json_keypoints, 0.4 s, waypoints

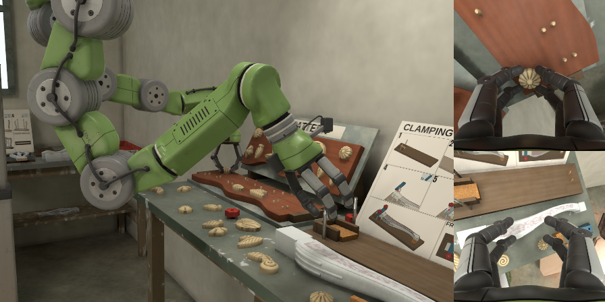R 429 -436 143, 46 -32 -83, -25 -94 22, 50, tips 18 -33 146, 18 33 147, -18 33 147, -18 -33 147. L 639 293 47, 0 0 -100, -84 54 0, 17, tips 19 16 146, 18 -17 146, -18 -18 146, -18 18 147. Base. Camera -113 -1001 371, 49 85 -17, 87 -50 2
{"right": {"points": [372.8, -398.2, 242.0, 437.4, -403.4, 135.1, 419.7, -469.1, 150.4], "thumb": [18.4, -33.1, 146.5], "index": [18.4, 32.6, 146.8], "middle": [-18.4, 32.6, 146.8], "ring": [-18.4, -32.6, 146.8]}, "left": {"points": [638.7, 293.3, 167.3, 622.9, 303.4, 47.3, 654.3, 283.4, 47.2], "thumb": [19.0, 16.3, 146.4], "index": [18.4, -16.9, 146.3], "middle": [-18.4, -17.8, 145.9], "ring": [-18.4, 17.9, 146.6]}, "base": [0.0, 0.0, 0.000]}

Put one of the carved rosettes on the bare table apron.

{"right": {"points": [372.1, -398.8, 242.2, 436.7, -403.9, 135.4, 419.2, -469.4, 150.5], "thumb": [18.4, -32.5, 147.1], "index": [18.4, 32.5, 146.9], "middle": [-18.4, 32.5, 146.9], "ring": [-18.4, -32.5, 146.9]}, "left": {"points": [638.0, 293.1, 185.3, 616.9, 306.8, 65.3, 659.3, 279.6, 65.3], "thumb": [19.0, 23.1, 146.5], "index": [18.4, -23.1, 146.4], "middle": [-18.4, -24.1, 145.9], "ring": [-18.4, 23.4, 146.6]}, "base": [-0.1, 0.0, 0.000]}
